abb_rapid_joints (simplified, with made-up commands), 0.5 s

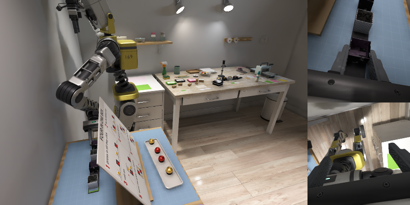R joints 157 47 -99 115 -31 106 -107, 228 -170 1310, 0 0 -100, 0 -100 0, 110. L joints 61 46 -136 120 39 -109 13, 181 384 802, 2 83 -56, 100 -3 0, 36. Torso joints 469. Base. Camera 80 1128 1372, -25 -86 -44, -96 28 -1
T_ROB_R: MoveAbsJ [156.8,47.1,-99.3,114.8,-31.2,106.4,-106.9], v10, fine, tool0;
T_ROB_R: g_MoveTo 110.0;
T_ROB_L: MoveAbsJ [60.5,45.8,-136.2,119.6,38.8,-108.6,12.9], v10, fine, tool0;
T_ROB_L: g_MoveTo 35.7;
Set_torso [468.7];
Set_base [0.0,0.0,0.0];

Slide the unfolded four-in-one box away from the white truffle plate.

T_ROB_L: MoveAbsJ [65.9,44.5,-132.0,112.3,42.6,-105.4,2.5], v150, fine, tool0;
T_ROB_L: g_MoveTo 34.2;
Set_base [-0.2,0.0,0.0];
